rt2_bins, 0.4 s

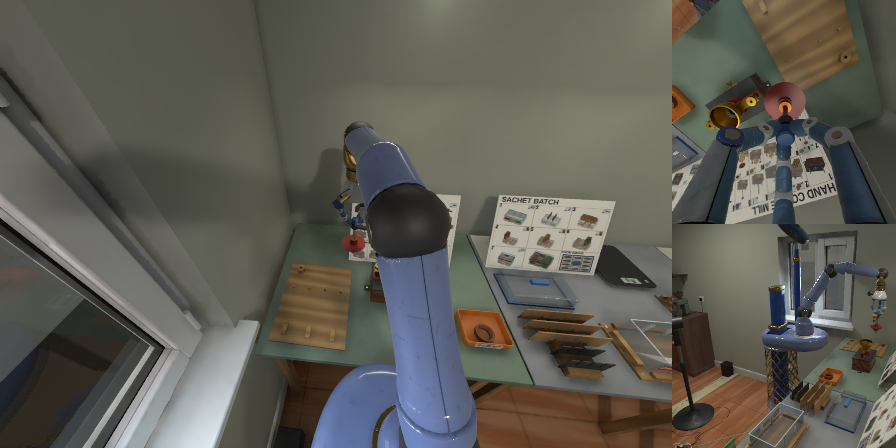R 553 92 323, 0 -2 -100, 91 40 -1, 14, tips 0 -12 146, 13 8 145, -15 8 146. Base. Head 0 42. Camera 24 151 784, 74 0 -67, 0 -100 0

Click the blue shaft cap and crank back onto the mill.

0 112 58 140 128 128 128 231 128 128 128 128 128 128 128 128 128 128 128 128 128 128
